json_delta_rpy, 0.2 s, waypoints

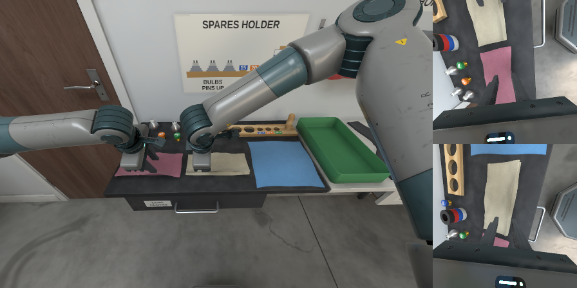R 533 42 871, 37 1 -93, -93 -1 -37, 36. L 531 227 870, 36 0 -93, -93 -1 -36, 36. Base. Head 0 42. Camera 139 2 1326, 74 0 -67, 0 -100 0

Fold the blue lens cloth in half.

{"right": {"position": {"x": 10.1, "y": -50.0, "z": 0.0}, "rotation": {"roll": 0.1, "pitch": -1.0, "yaw": -0.1}}, "left": {"position": {"x": 10.1, "y": -50.0, "z": 10.0}, "rotation": {"roll": 0.0, "pitch": -1.1, "yaw": 0.2}}, "base": {"forward": -0.5, "left": -0.3, "turn_left": 0.0}}
